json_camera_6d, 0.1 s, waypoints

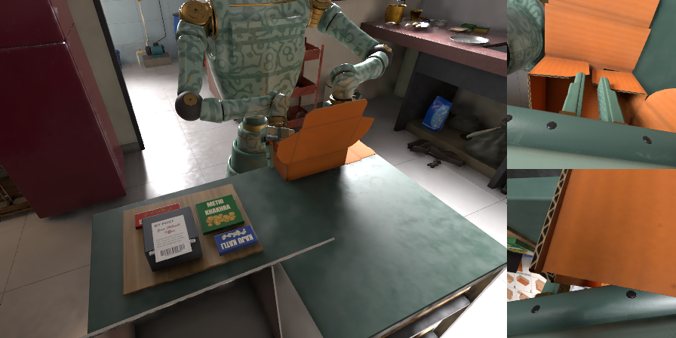R 82 -15 925, 1 99 -13, 88 5 47, 47. L 287 -110 987, 3 80 60, 36 55 -76, 19. Base. Camera 1412, -2 -79 -61
{"right": {"position": [0.082, -0.015, 0.925], "rotation": [-0.470, 0.120, 0.875, 0.883, 0.054, 0.467], "gripper": 0.047}, "left": {"position": [0.287, -0.110, 0.987], "rotation": [0.932, -0.241, 0.272, 0.362, 0.546, -0.756], "gripper": 0.019}, "base": [0.000, 0.000, 0.000]}

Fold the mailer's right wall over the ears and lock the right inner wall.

{"right": {"position": [0.080, -0.016, 0.922], "rotation": [-0.505, 0.111, 0.856, 0.862, 0.114, 0.494], "gripper": 0.003}, "left": {"position": [0.289, -0.101, 0.996], "rotation": [0.927, -0.251, 0.280, 0.373, 0.540, -0.754], "gripper": 0.020}, "base": [0.000, 0.000, -0.001]}
